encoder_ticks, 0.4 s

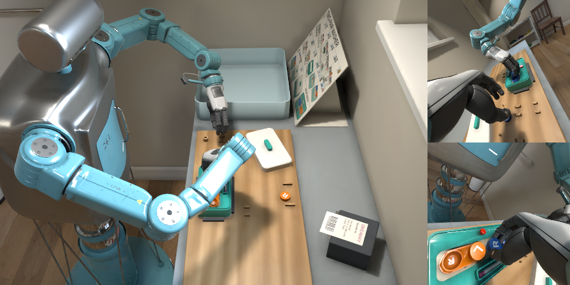R joints 68 14 -71 78 95 -81 -72, 422 8 80, 0 0 -100, -62 79 0, 22, tips 13 29 123, 25 66 125, 5 67 124. L joints 64 68 -73 115 104 -39 -33, 426 187 130, 0 -24 -97, -43 88 -22, 33, tips 15 -23 125, 24 -71 125, 6 -71 125. Torso joints 308. Base. Camera 513 -891 1067, -7 73 -68, 100 5 -5
2824,2210,1237,2935,3134,1122,1234,22,13,29,123,25,66,125,5,67,124,2776,2826,1219,3355,3230,1603,1671,33,15,-23,125,24,-71,125,6,-71,125,308,0,0,2048

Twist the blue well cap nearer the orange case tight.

2795,2264,1247,3031,3069,1217,1422,6,21,65,107,21,48,119,5,49,117,2776,2825,1219,3353,3232,1602,1669,33,15,-23,125,24,-71,126,7,-71,126,308,0,0,2048
